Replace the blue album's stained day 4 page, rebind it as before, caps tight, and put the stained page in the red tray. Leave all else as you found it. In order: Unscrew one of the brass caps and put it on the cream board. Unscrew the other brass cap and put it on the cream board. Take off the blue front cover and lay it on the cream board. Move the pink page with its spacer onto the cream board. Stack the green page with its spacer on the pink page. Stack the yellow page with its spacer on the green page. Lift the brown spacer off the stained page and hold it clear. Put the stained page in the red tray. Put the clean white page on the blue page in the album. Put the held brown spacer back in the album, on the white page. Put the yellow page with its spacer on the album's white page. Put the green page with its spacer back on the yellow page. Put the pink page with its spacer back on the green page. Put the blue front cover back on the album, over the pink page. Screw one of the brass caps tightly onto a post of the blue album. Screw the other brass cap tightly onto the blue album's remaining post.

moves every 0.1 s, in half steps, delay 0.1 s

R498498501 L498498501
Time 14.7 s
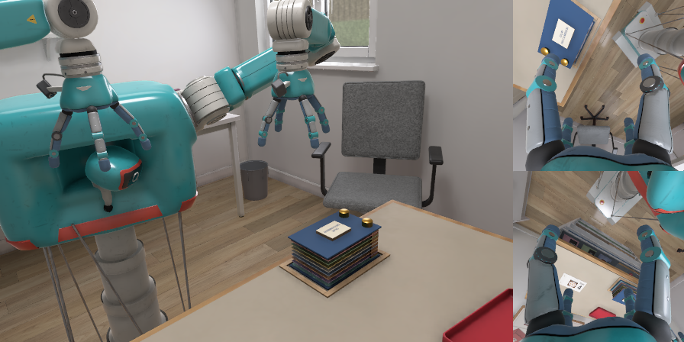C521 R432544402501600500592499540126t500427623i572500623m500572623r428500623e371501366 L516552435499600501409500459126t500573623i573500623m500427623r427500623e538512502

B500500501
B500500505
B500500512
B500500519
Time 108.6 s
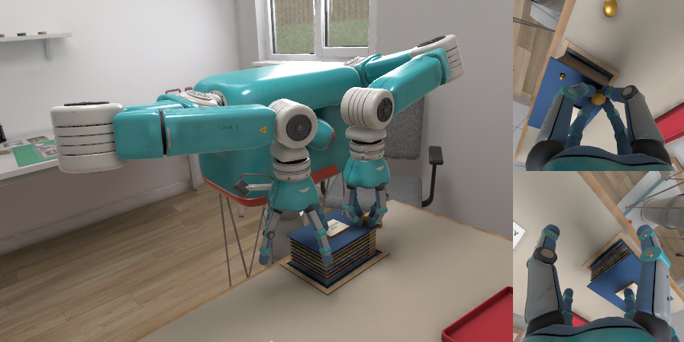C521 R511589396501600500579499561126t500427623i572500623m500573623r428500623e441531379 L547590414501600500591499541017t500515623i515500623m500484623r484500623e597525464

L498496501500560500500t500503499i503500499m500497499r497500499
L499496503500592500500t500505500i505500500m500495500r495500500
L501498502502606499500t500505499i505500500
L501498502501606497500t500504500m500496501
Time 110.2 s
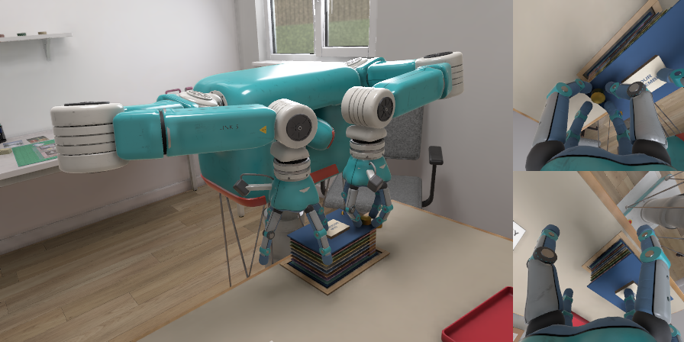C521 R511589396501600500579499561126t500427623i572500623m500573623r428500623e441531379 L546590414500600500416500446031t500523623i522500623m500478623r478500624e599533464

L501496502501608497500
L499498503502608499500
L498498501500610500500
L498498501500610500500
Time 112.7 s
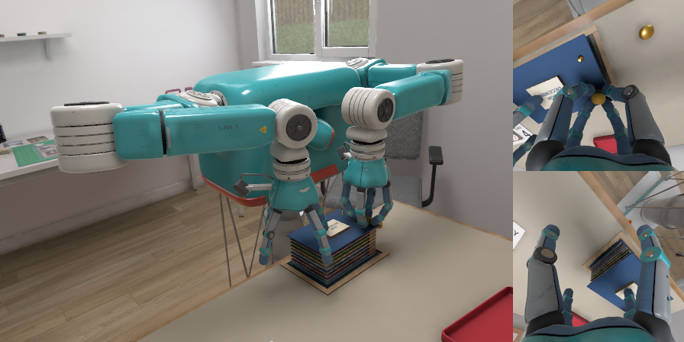C521 R511589396501600500579499561126t500427623i572500623m500573624r428500623e441531379 L547590414500600500544500590018t500516623i516500623m500485623r485500623e600536463

L498498501498396501500i490500494
Rm500498500 L498496501498392501500t500494497r512500494
L498494501498392501500e500500500
L498494501500392500500r512500494
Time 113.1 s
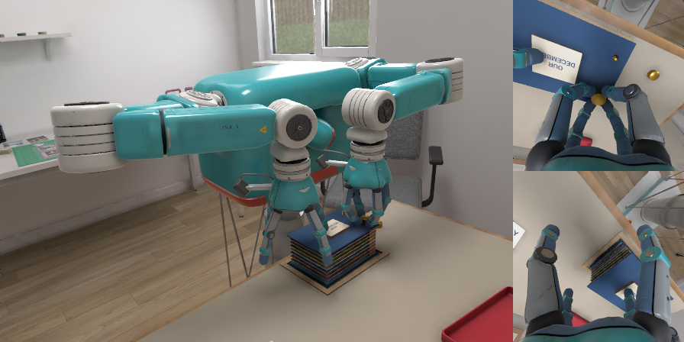C521 R511589396501600500579499561126t500427623i572500623m500573623r428500623e441531379 L547591414500600500467500595015t500515621i514500621m500486622r486500622e600535463

L498496501500392500500m500510495
L498496501498392501500
L498496501498394501500
Rm500498501 L498496501498394501500t500493497i489500495m500512494r514500493
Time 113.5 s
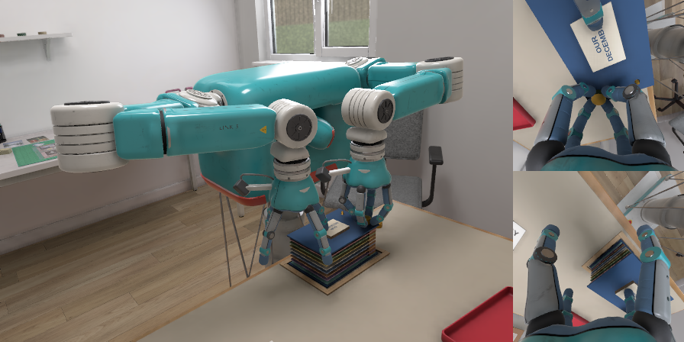C521 R511589396501600500579499561126t500427623i572500623m500573623r428500623e441530379 L547591414500600500409500542015t500515621i515500621m500486622r486500622e599535463

L498494501498392501500t500494497i490500495m500510495r512500494
L498494501500392500500
L498496501500394500500
L499496503498394501500
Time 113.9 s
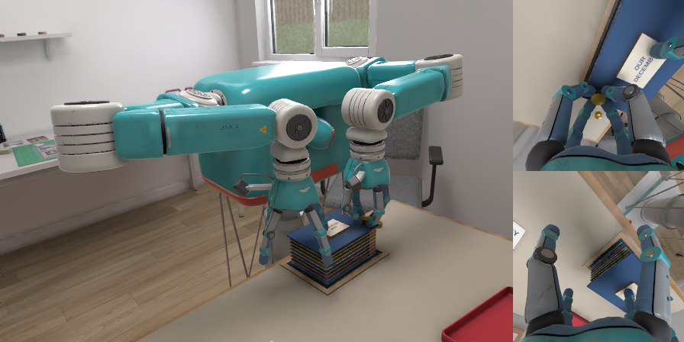C521 R511589396501600500579499561126t500427623i572500623m500572623r428500623e441530379 L546590414500600500407500463015t500515621i515500622m500486622r487500622e599534463

L499496503498392501500
L498496501500392500500
L500494500500394500500
L500494500498394501500
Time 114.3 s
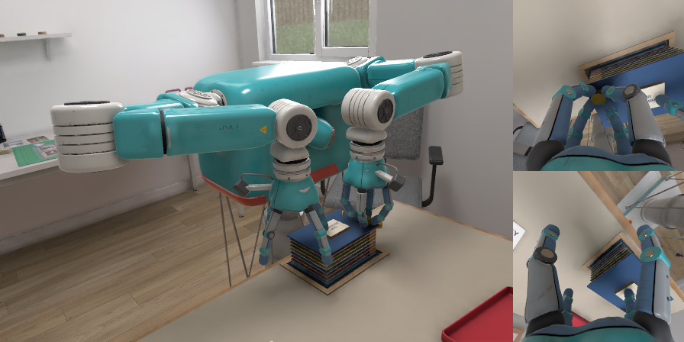C521 R511589396501600500579499561126t500427623i572500623m500573623r428500623e441530379 L546591414500600500463500407015t500515621i515500622m500486622r487500622e599532464

L500496500498392501500
L499496503500392500500
L499496503500392500500
Rm500498502 L500494500500392500500
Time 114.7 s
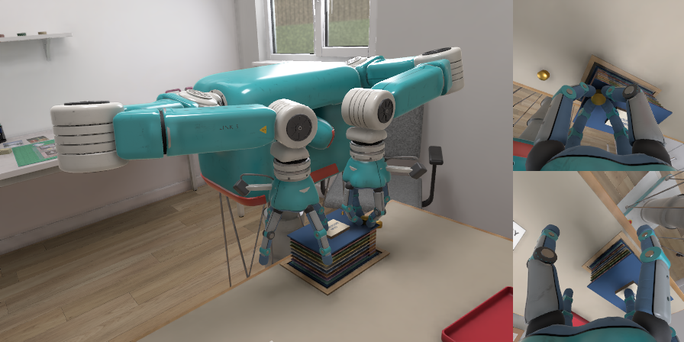C521 R511589396501600500579499561126t500427623i572500623m500573623r428500623e441531379 L546591414500600500542500409015t500515622i515500622m500486622r487500622e599531464

L500494500500392500500
L498496501498392501500
Rm500497501 L499496503498394501500
L499494503500392500500
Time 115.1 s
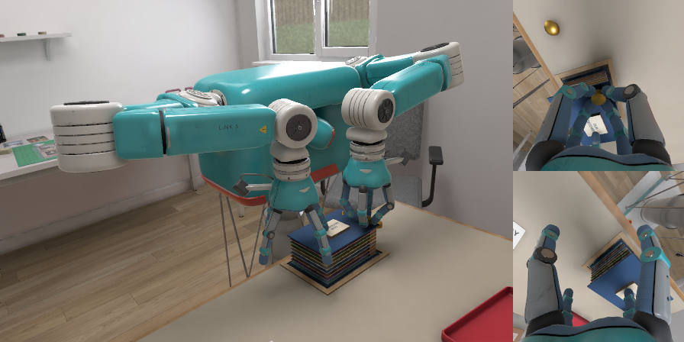C521 R511589396501600500579499561126t500427623i572500623m500573624r428500623e441530379 L546591414500600500595500468015t500515622i515500622m500486622r487500622e598528464

L498494501500392500500
L498496501500400500500
L500496500500440500500
L498496501500478500500
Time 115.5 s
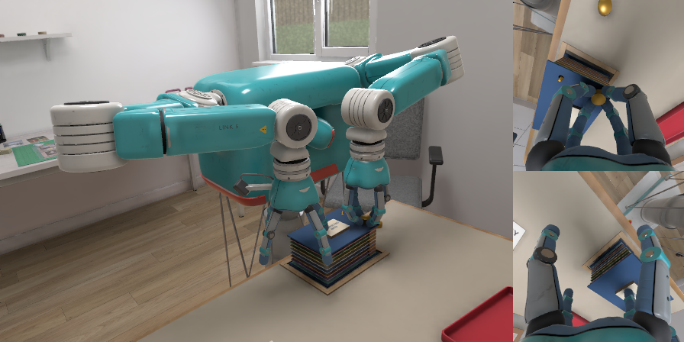C521 R511589396501600500579499561126t500427623i572500623m500573623r428500623e441530379 L547591414500600500591500541015t500515622i515500622m500486622r487500622e598526464

Li490501495r512501494
Li490501495r512501494
Li490501495m500510496r512501494
Rm500497500 Li490501495r512501494
L498494501i490502495r512502494
Li490502495r512502494
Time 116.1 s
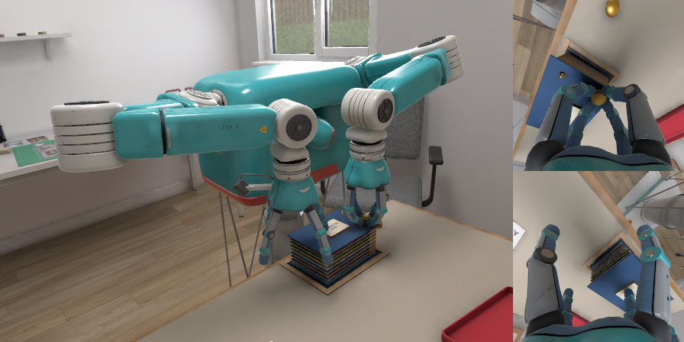C521 R511589396501600500579499561126t500427623i572500623m500573623r428500623e441530379 L547591414500600500590500544015t500515622i515500622m500487622r487500622e597525464

Rm500497501 Li490502495r512502494
Li490502495m500510495r512502494
Li490502495r512502494
Rm500497502 Li490502495r512502494
L498494501t500497499i495501498m500505498r506501497
L498492501500504500500t500499500i499500500m500500501r501500500
L498492501500512500500t500501500i501500500m500498500r499500500
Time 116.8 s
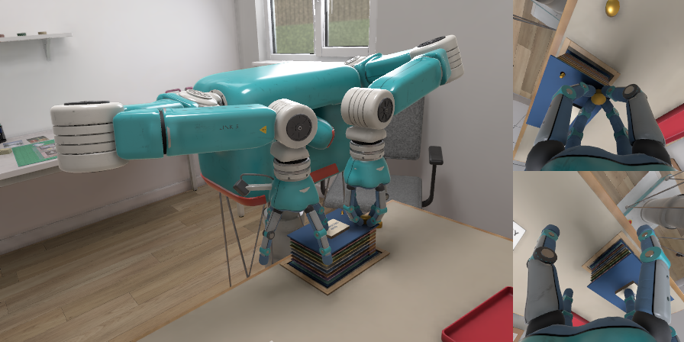C521 R511589396501600500579499561126t500427623i572500623m500573623r428500623e441530379 L546590414500600500590500544016t500516622i515500622m500486623r486500622e597525464

L498494501500518500500t500503500i503500500m500497500r498500500
L498496501500540500500t500504499i504500499m500497499r497500499
L499496503500574500500m500497499r497500499
L501498502499596498500i502500500m500498500
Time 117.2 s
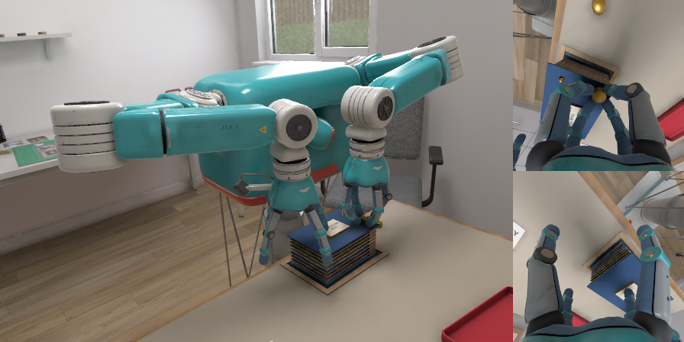C521 R511589396501600500579499561126t500427623i572500623m500573623r428500623e441530379 L546590414500600500598500520023t500519622i518500622m500483622r483500622e597525464

L501498502499602498500t500501501i502500501m500495501r496500501
L498498501502604499500t500501501i502500501r496500501
L498498501502604499500t500502501i502500501
L501498502499604498500i502500501
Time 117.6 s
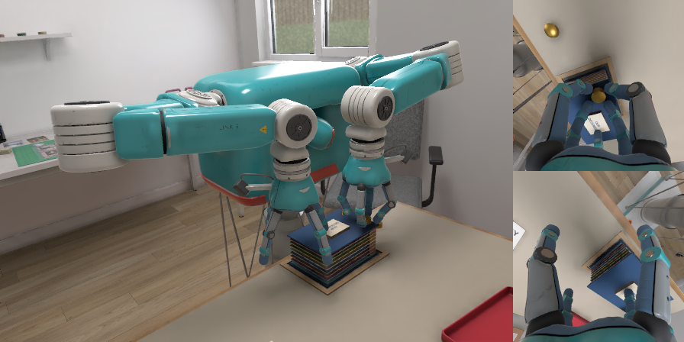C521 R511589396501600500579499561126t500427623i572500623m500573623r428500623e441530379 L546590414500600500584500446028t500521622i521500622m500479623r479500623e598528464

L501498502500604500500
L498498501502604499500m500499500r499500500
Rm500496501 L498498501501604497500
L498498501500602500500
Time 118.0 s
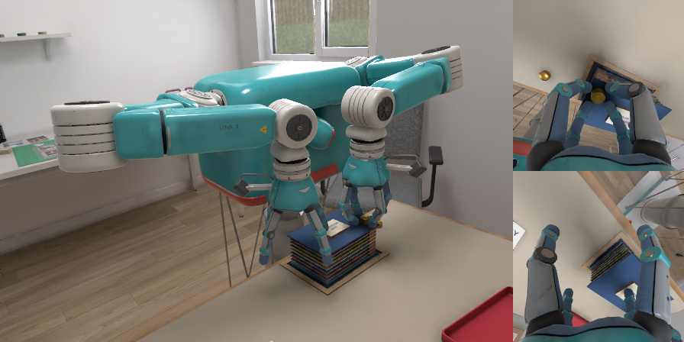C521 R511589396501600500579499561126t500427623i572500623m500573623r428500623e441531379 L546590414500600500521500402031t500522623i522500623m500478623r478500623e599530464

L499498503500602500500
L501498502500604500500e504518498
Rm500497502 L500496500502604499500
L498498501502604499500
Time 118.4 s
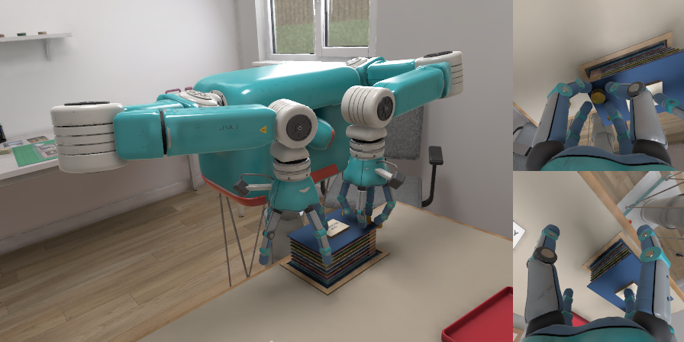C521 R511589396501600500579499561126t500427623i572500623m500573623r428500623e441531379 L546590414500600500446500416031t500522623i522500623m500478623r478500623e599532464

L498496501500604500500
L499498503500604500500
L500498500500604500500
L500498500500604500500
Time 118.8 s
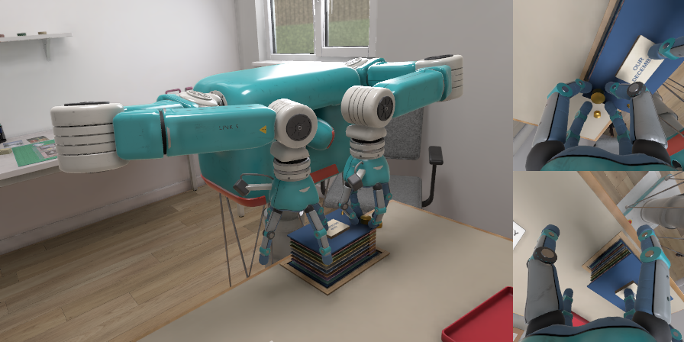C521 R511589396501600500579499561126t500427623i572500623m500573623r428500623e441531379 L546590414500600500401500489031t500522623i522500623m500478623r478500623e599534463

L498498501500604500500
L499498503499604498500
L499498503501602497500
L500498500502602499500
